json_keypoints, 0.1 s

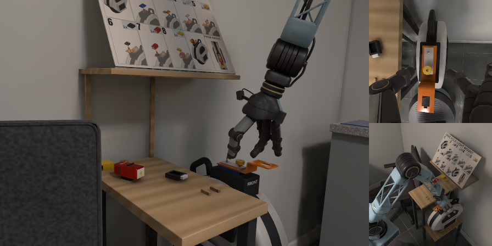R 645 -178 863, 34 3 -94, -24 -97 -11, 74, tips 0 -50 176, 30 125 157, 0 48 178, -30 122 159. Base. Camera 308 559 1059, 60 -79 -15, -79 -61 3
{"arm": {"points": [604.4, -180.9, 976.1, 656.1, -132.2, 868.5, 633.8, -223.2, 857.9], "thumb": [0.0, -49.7, 176.0], "index": [30.3, 124.6, 156.9], "middle": [0.0, 47.9, 178.3], "ring": [-30.3, 122.0, 159.4]}, "base": [0.0, 0.0, 0.000]}

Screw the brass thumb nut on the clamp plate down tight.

{"arm": {"points": [610.4, -180.9, 976.7, 656.5, -134.4, 865.6, 633.7, -225.6, 858.1], "thumb": [0.0, -49.7, 175.4], "index": [30.3, 124.5, 157.1], "middle": [0.0, 48.0, 178.5], "ring": [-30.3, 125.1, 156.4]}}
